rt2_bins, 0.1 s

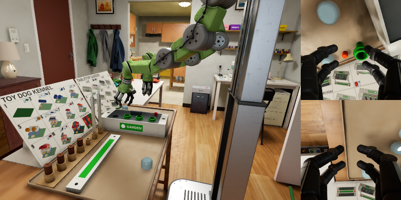R 453 -276 129, 1 0 -100, 0 100 0, 24, tips 18 -20 146, 18 20 147, -18 20 147, -18 -20 146. L 566 -89 93, 22 -12 -97, 50 86 0, 50, tips 19 33 147, 18 -33 147, -18 -33 147, -18 33 147. Base. Camera 130 926 453, 23 -93 -29, -97 -25 3

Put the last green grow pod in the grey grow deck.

0 129 128 128 128 128 128 206 128 128 128 128 128 128 128 128 128 128 128 128 129 128 128 128 128 128 153 128 128 128 128 128 128 128 128 128 128 128 128 140 129 128
